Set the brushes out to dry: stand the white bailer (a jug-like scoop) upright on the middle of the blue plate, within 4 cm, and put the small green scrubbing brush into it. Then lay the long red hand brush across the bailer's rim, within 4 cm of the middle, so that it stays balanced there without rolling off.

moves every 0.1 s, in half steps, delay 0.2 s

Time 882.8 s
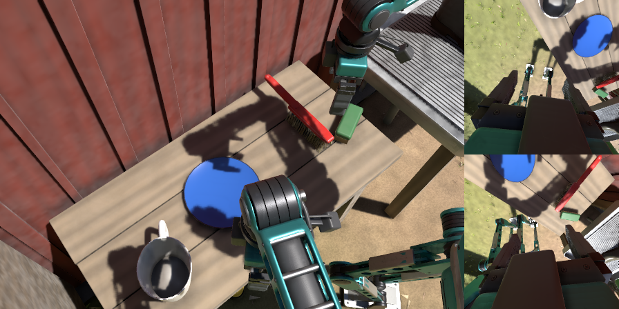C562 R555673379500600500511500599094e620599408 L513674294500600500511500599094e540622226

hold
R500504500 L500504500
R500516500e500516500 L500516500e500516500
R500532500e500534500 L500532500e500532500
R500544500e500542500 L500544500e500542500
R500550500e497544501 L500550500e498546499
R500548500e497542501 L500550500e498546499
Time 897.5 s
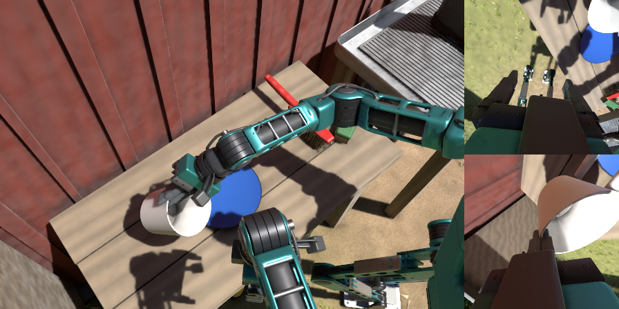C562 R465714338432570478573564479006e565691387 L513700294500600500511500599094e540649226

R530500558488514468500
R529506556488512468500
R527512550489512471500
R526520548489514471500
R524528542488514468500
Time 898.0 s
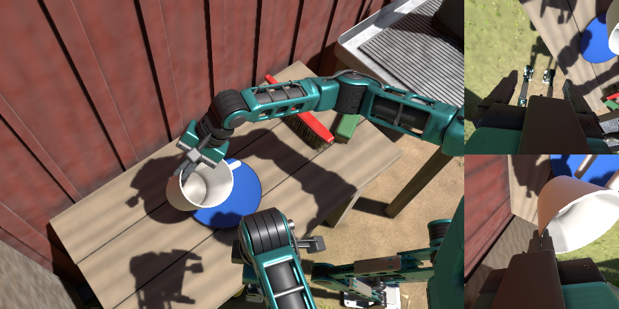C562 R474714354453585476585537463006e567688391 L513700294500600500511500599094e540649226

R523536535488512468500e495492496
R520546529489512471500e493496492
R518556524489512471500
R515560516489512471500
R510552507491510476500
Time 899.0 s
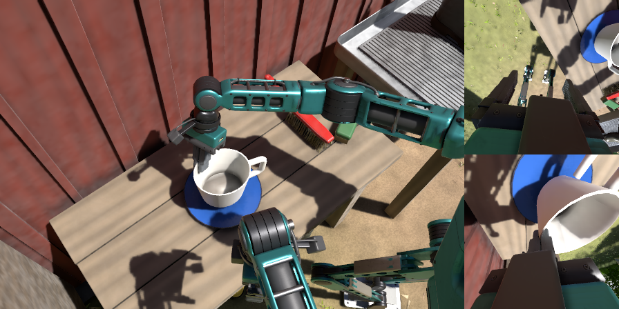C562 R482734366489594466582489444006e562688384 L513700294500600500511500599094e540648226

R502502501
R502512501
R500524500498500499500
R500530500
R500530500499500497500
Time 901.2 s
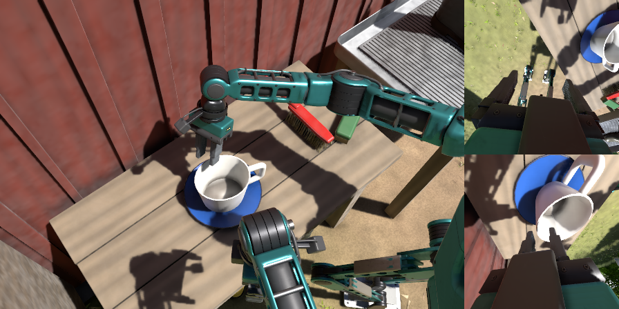C562 R491730372490594468583490444041e572690397 L513700294500600500511500599094e540649226

R607510541517494492500
R608512539519494493500
R606512538519494493500
R607514541519494491500
R607514541519494491500
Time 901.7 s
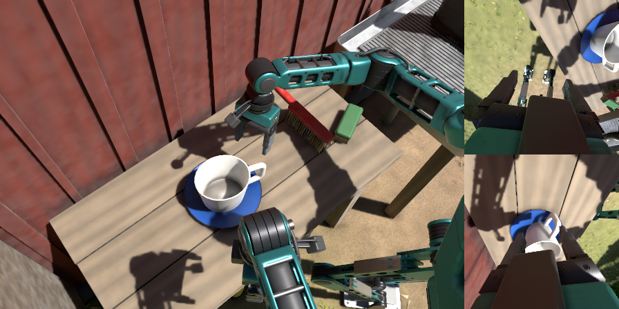C562 R520732383496598483585494447070e595689413 L513700294500600500511500599094e540649226

R605514540518494491500
R605516540519494491500
R605516540519494491500
R605516540517494492500
R603518539516494494500
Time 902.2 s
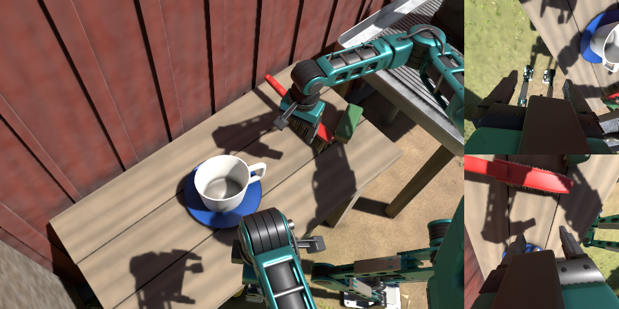C562 R550736394503600502587498451070e619679422 L513700294500600500511500599094e540649226

R603520539513496495500
R596518536511496496500
R576518526506498496500e554446488
R553516518
R526510510501500498500
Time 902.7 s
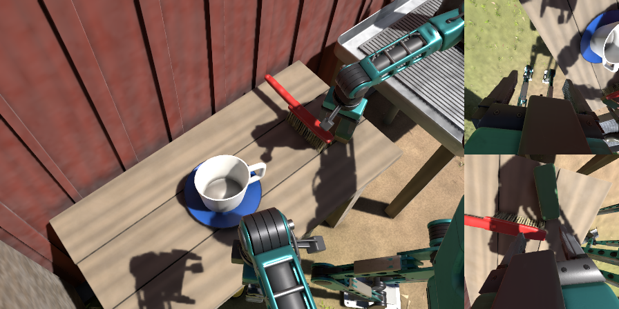C562 R577741405507599515589500455070e639660420 L514700294500600500511500599094e540648226

R509504504
hold
R500500500500500500500
R500504500
R501522503
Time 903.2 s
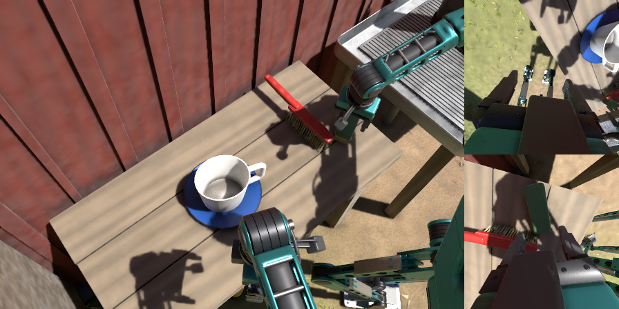C562 R582742407508598515589500455070e641657420 L514700294500600500511500599094e540648226

R501542503
R503552503
R504552506500502500490
R502546505
R501538503
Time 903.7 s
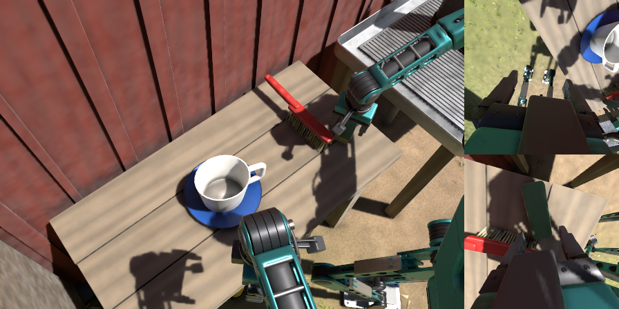C562 R583750407508598515589500455070e639660421 L513700294500600500511500599094e540648226

R501522503
R500508500
hold
R500500500500500500460
R500498500500500500460
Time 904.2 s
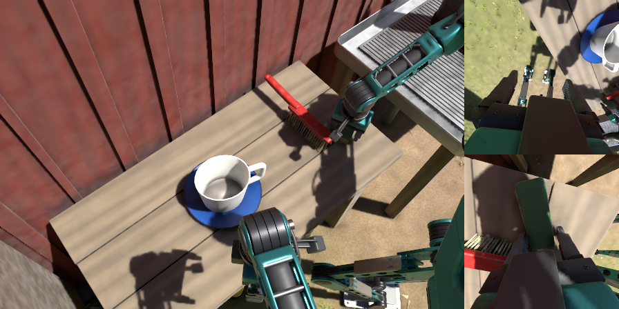C562 R583759408508599515589500454060e636664421 L513700294500600500511500599094e540648226

R500498500500500500460
R500500500500500500490
R500500500500500500490
R500500500500500500490
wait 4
R500474500
R500446500
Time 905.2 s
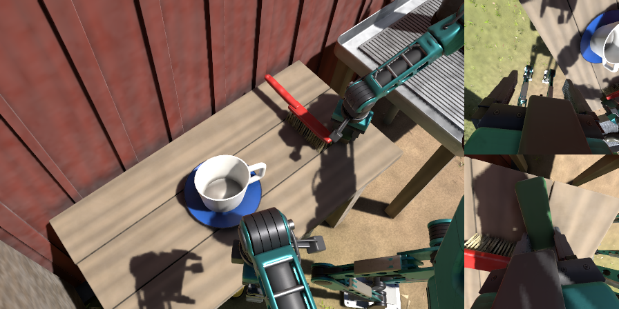C562 R583759408508599515589500454047e636664421 L514700294500600500511500599094e540648226

R496422498
R489406495499500502500
R474404486495504506500
R456412475490510511500
R439424465484514515500
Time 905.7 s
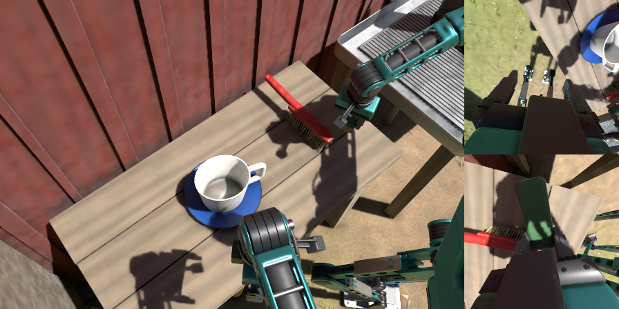C562 R580737406506599513588501453047e642656419 L514700294500600500511500599094e540648226

R428432460480516519500
R421440457482516520500
R417448455483514518500
R414454453483514518500
R412456452483514518500
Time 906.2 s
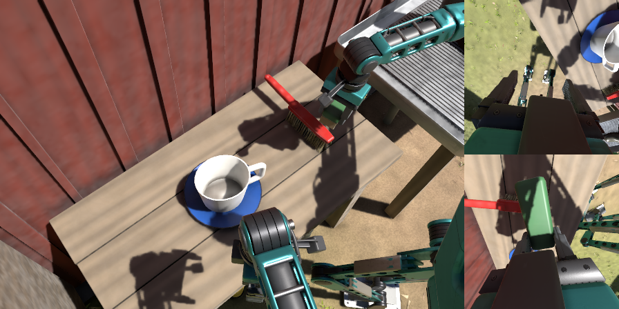C562 R560719395490599497580506441047e635664421 L514700294500600500511500599094e540648226

R410460452485514517500
R408466451485514517500
R409470449484514519500
R407472448484514519500e425534485
R405476449483514518500e427526482
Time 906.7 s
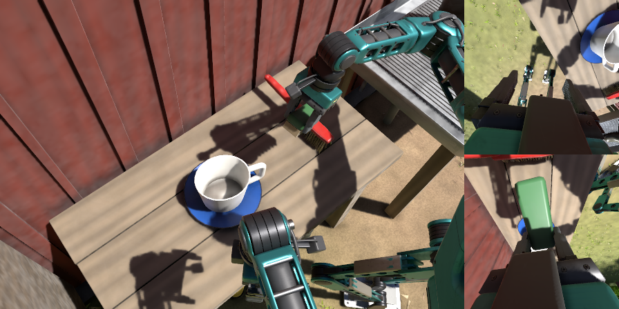C562 R535709382472595484570509429047e614678421 L513700294500600500511500599094e540648226

R408480451483512518500e429540473
R430486461488510516500e432582457
R455496477492508512500e447588453
R467502487492508507500e465564462
R467498485492508507500e467546462
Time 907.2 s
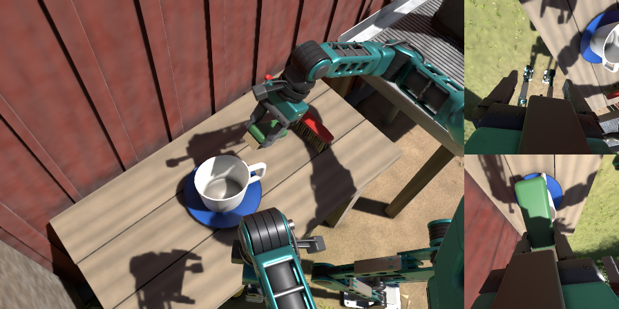C562 R514704370456587476561508421047e595694412 L513700294500600500511500599094e540649226

R466496482492508507500e469540463
R456500475490508511500e466546454
R438504467485512517500e461560436
R435514465481516522500e472568427
R443522471478518523500e493568435
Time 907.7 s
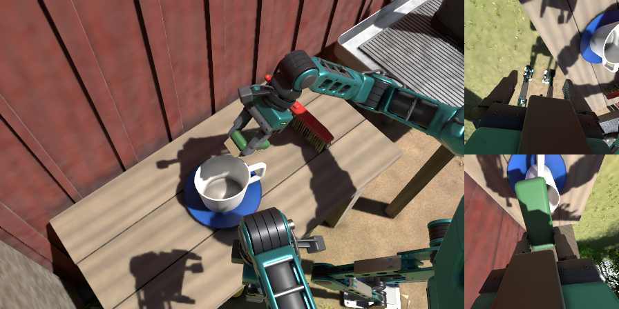C562 R502704364446579471553506415047e585708399 L514700294500600500511500599094e540648226

R460524481482516520500e507558448
R480522491486512516500e515546463
R493514497493508510500e515530478
hold
hold
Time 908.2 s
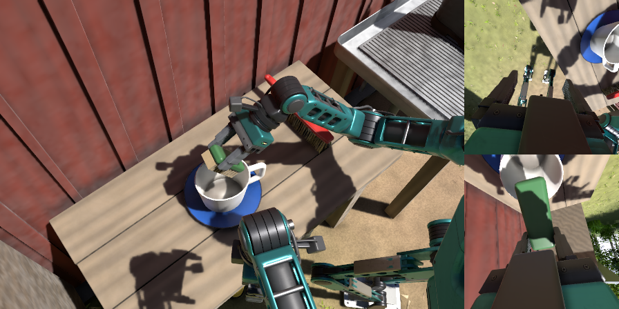C562 R493710359430564469541500409047e586722386 L514700294500600500511500599094e540649226

hold
hold
R498520499e506516483
R498544499498500499500e514532465
R497566497e521544450
R496578498e524546443
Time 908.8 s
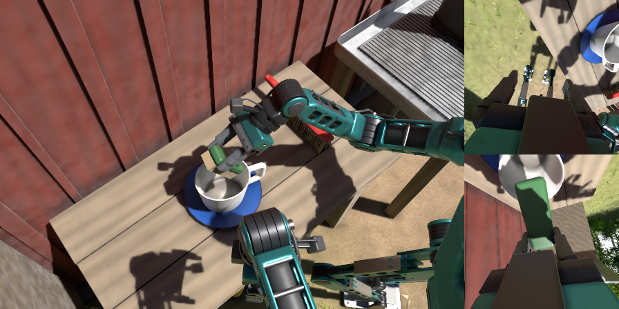C562 R492713359430564469541500409047e588726382 L514700294500600500511500599094e540648226

R496580498e524540447
R498572499
R498556499
R498542499
R499530497
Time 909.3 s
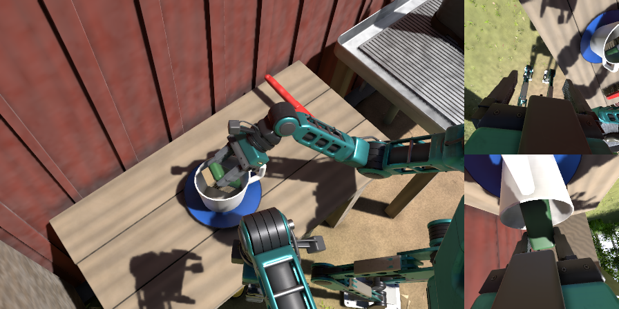C562 R492733359430564468541499409047e594735371 L513700294500600500511500599094e540649226

R499520497500500500510
R500512500500502500508
hold
R500500500500500500500
hold
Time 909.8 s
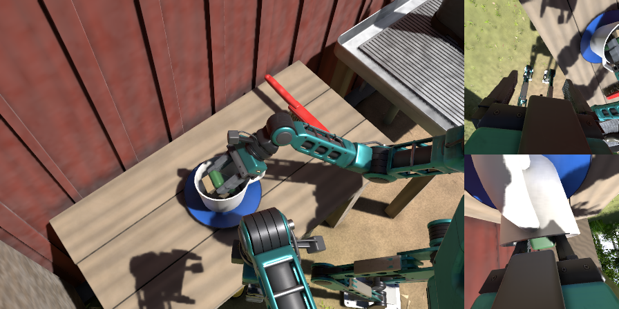C562 R491740358430564469540499408055e596736370 L513700294500600500511500599094e540649226

hold
R513480506
R524460511
R527454513504494500500
R525458512508486497500
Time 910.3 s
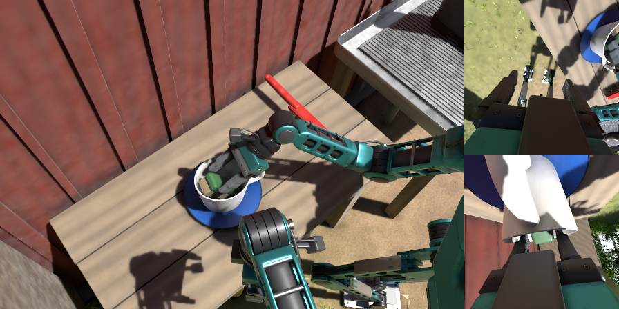C562 R494735360430564469540500408055e597736371 L514700294500600500511500599094e540649226

R522470515513478495500
R518482517518472495503
R518490524518470495500
R521490532520468496500
R525490540520468496500
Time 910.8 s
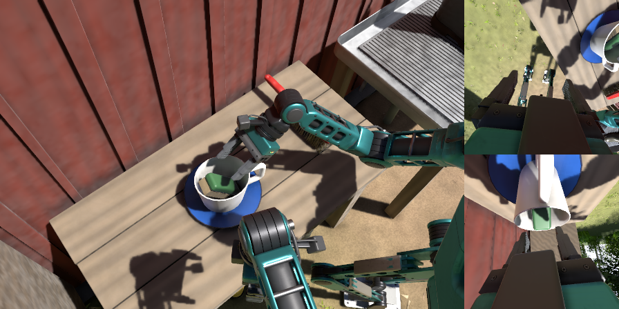C562 R500728364439571464559509420058e594730381 L514700294500600500511500599094e540649226

R527492546518468495500
R531494552518470495500
R533494557520470496500
R534494560520468494500
R535496563520468494500
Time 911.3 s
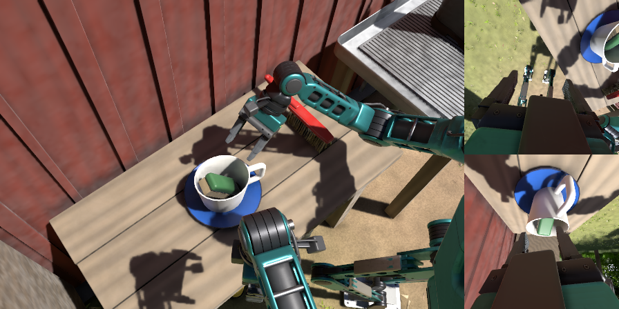C562 R508726378454580462580519443058e595722393 L514700294500600500511500599094e540649226

R537498568520470496500e517460548
R538500570520470496500e528450555
R537500572520468496500e527446552
R537502572518468495500e526446548
R537504572519470493500e523454537
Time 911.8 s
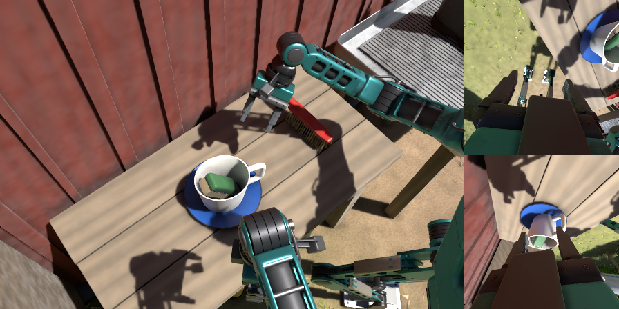C562 R518725397469589466594523475058e600710406 L514700294500600500511500599094e540648226

R537506572520470496500e519464526
R534508569520468496500e521460525
R535510567520468494500e520458524
R531512565520470496500
R529516562520470496500
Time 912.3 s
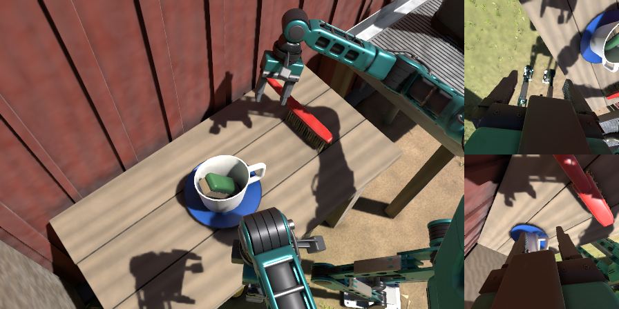C562 R527727415481595475598521505058e605700413 L513700294500600500511500599094e540648226

R529518557520468494500
R527518552520468494500
R521522545520470496500
R517526539520470496500
R513530533520468496500
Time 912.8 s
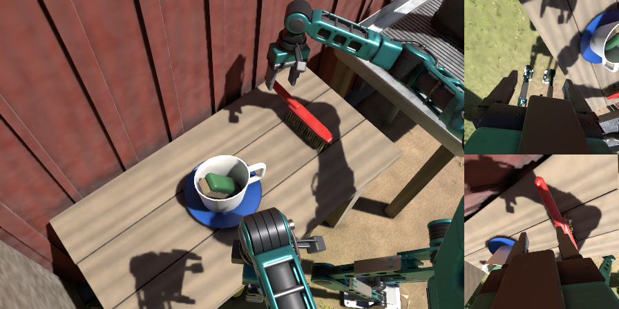C562 R535732432492599490591512539058e609694417 L514700294500600500511500599094e540649226

R511530525520470496500
R506524516517476497500
R503518508510484498500
R501510503505492498500
hold
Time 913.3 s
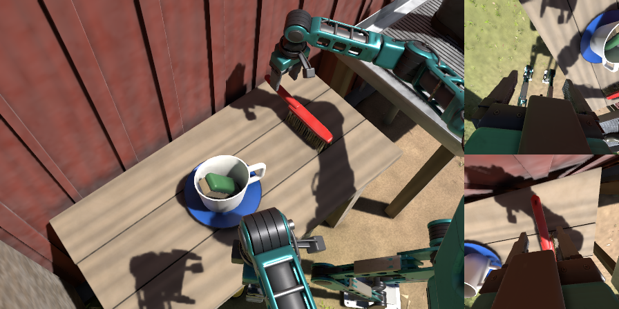C562 R538739438496600504579501562058e611694417 L514700294500600500511500599094e540649226

hold
hold
R498522499
R497544501
R499554502
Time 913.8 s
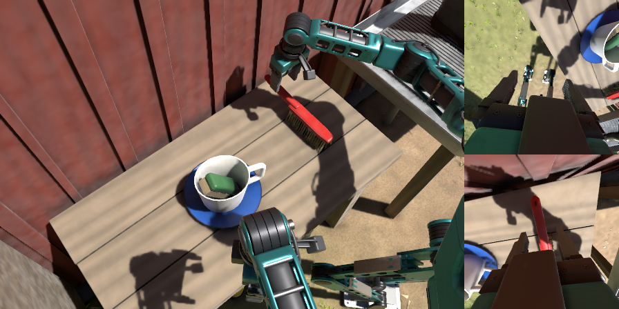C562 R538741438496600505578500562058e611695417 L514700294500600500511500599094e540648226

R501554503500500500476
R499548502
R499540502
R500522500
hold
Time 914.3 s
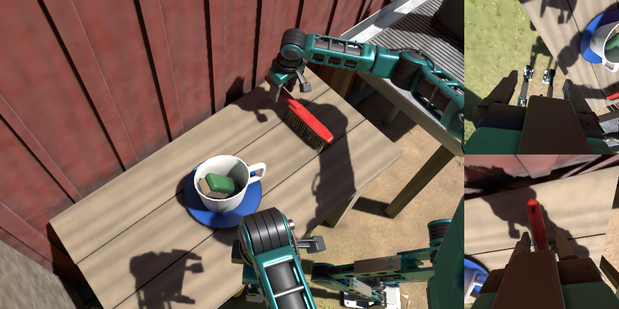C562 R538755438496600505578500562041e610699415 L513700294500600500511500599094e540648226

hold
R499500502500500500466
hold
hold
R500500500
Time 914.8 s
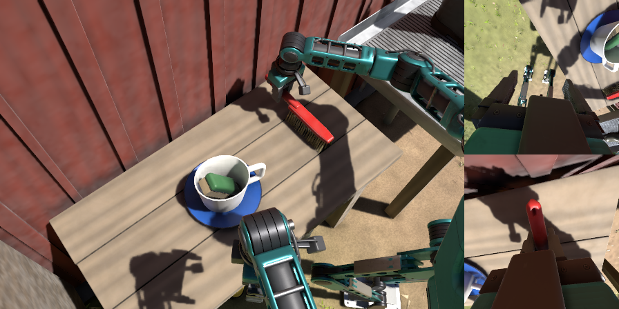C562 R537756438496600505578500562026e610700415 L514700294500600500511500599094e540648226

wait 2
R493486490497500505500
R486470483495502511500
R480462476489504515500
R477460469484504519500
R476462467483504523500
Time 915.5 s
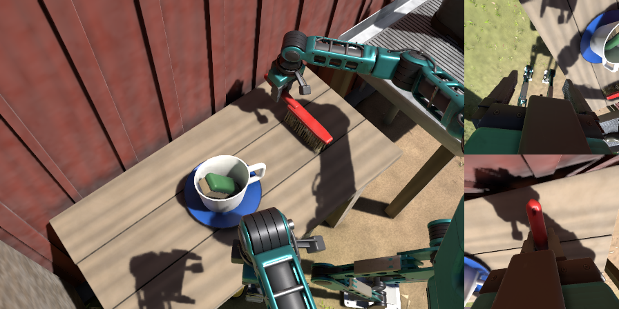C562 R535752436490599503579506561026e612699416 L514700294500600500511500599094e540649226

R475462469484504521500
R480470473488502516500
R487478481490502511500
R493488490495500506500
R499496497497500501500
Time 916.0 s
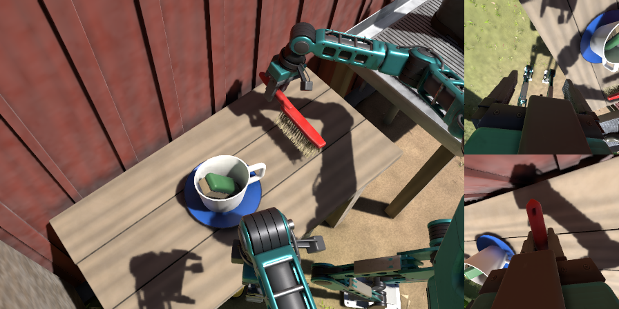C562 R529743428472596491578528557026e616698416 L513700294500600500511500599094e540649226

hold
hold
R493476490494500504500
R486454483491502509500
R478446472487504518500e511490505
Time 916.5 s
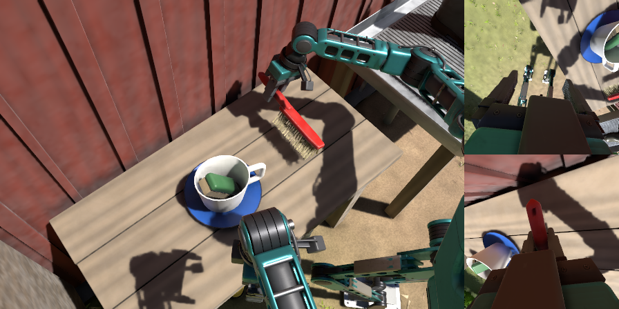C562 R528740426469594489577532556026e617698417 L513700294500600500511500599094e540649226

R470454460481504526500
R464458455478506529500
R462460449478506529500
R459462446479506532500
R456466442479506532500
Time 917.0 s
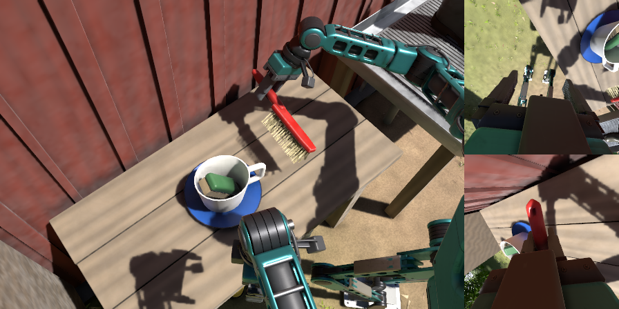C562 R519727415447581477568558544026e620699416 L513700294500600500511500599094e540649226

R453470439479506530500
R453474439479504530500
R455480440477504531500
R457484440477506531500
R460490444479506532500
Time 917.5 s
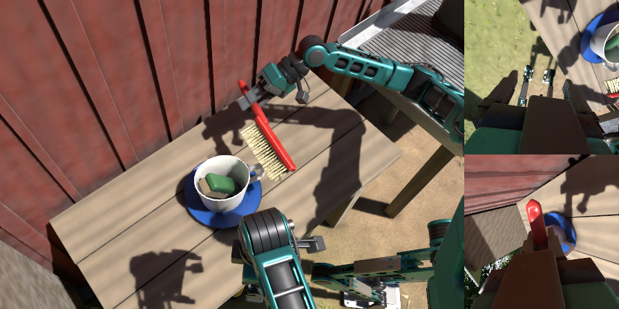C562 R507720399424556467549583527026e619711410 L513700294500600500511500599094e540649226

R462496449479506530500
R466504455479506530500
R472510461479504532500
R479518470479504532500
R483524479480506528500
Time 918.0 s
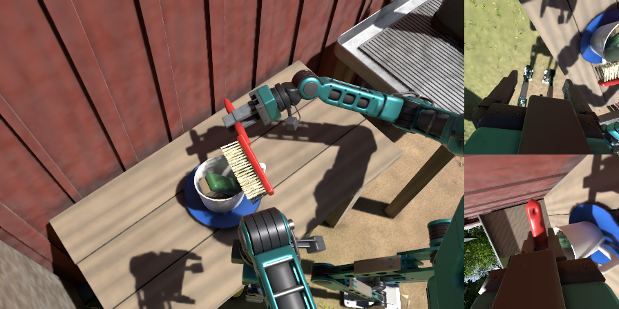C562 R496720385410523464522597508026e617726396 L513700294500600500511500599094e540649226

R489522486483506523500
R496518494486504516500
R499512497492502507500
R500504500497500503500
hold
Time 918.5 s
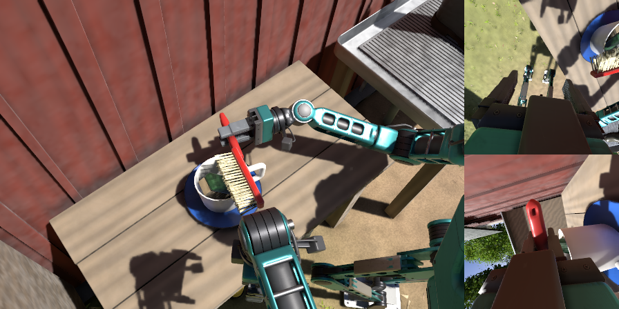C562 R494725382406501466503600494026e616736382 L513700294500600500511500599094e540649226

hold
R499512497
R499526497
R498532499
R500528500497498501500
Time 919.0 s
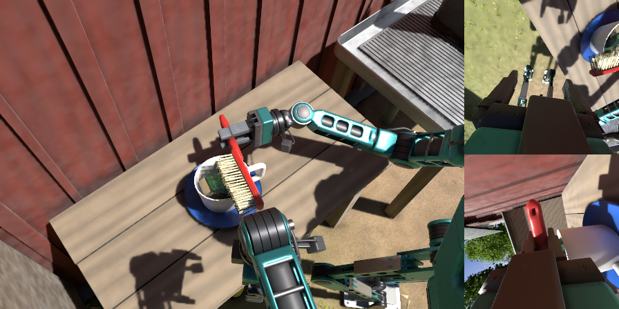C562 R494728382406501466503600494026e616737380 L513700294500600500511500599094e540649226

R500522500
R500516500500500500524
R500508500
hold
hold
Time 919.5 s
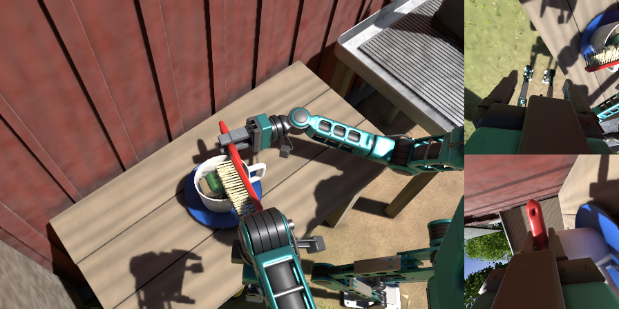C562 R494733382406500465502600494038e615739377 L514700294500600500511500599094e540649226

hold
hold
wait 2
R519500507
R541500512
R554498516
